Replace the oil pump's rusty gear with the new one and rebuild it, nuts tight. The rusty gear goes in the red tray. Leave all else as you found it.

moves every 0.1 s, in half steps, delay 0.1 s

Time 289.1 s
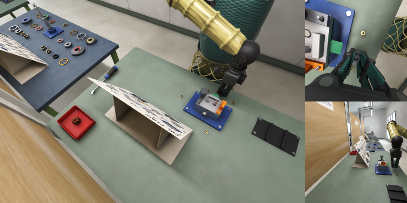C559 R577649353500600500563500578016e498555435

R460416452e500494510
R445440434500498500500e498506494
R439466426e499516481
R445494434501498502500e500522476
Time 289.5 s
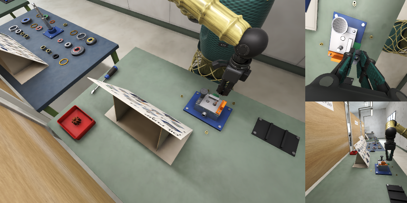C559 R568633342501600500562499578016e497553438

R460512452e499522478
R478510474
hold
hold
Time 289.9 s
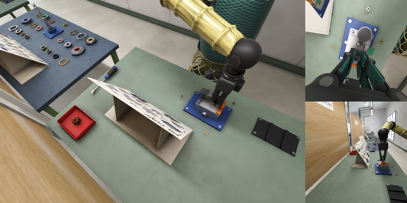C559 R560634333500600501562499579016e497558433

R501500502498500501500
hold
hold
R500508500500502500500
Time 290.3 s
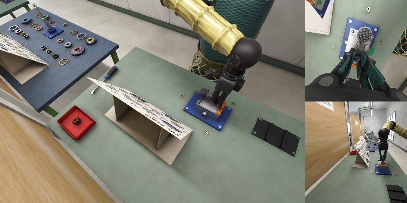C559 R560634333500600500561500579016e497557434

R501516502497504500500
R501516502497504500500
R500510500
R500506500
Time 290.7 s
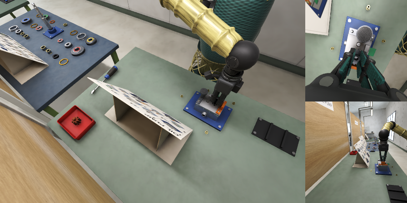C559 R560637333500600499563501577016e497557434

hold
hold
hold
R502504499
R502508499
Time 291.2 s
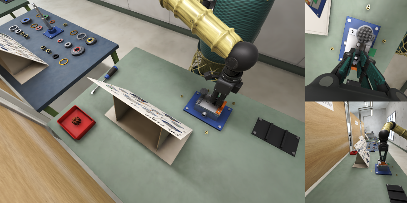C559 R560637333500600499563501577016e497558434

R500510500
R500508500
hold
hold
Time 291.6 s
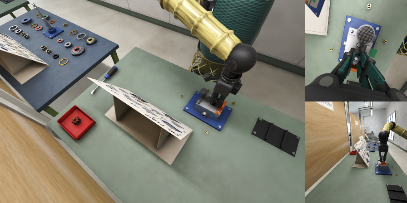C559 R560639333500600499563501577016e497558433

R500502500500500500516
hold
hold
R503502500
